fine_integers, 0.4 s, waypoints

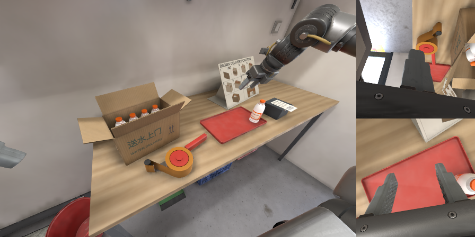R 584 -522 220, 53 0 -85, -3 -100 -1, 56. L 319 192 300, -1 -50 -87, 100 -1 0, 0. Base. Head -17 38. Camera 133 -26 466, 76 -23 -61, -30 -96 0
58396,-52199,22019,-30145,466,-8654,5567,31854,19161,29959,19406,19183,-5258,0,0,0,0,-2995,6587

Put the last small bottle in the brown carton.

54536,-62325,17812,-30610,2254,-8209,5567,31864,19192,29946,19407,19184,-5249,0,3,2,2,-3003,6586
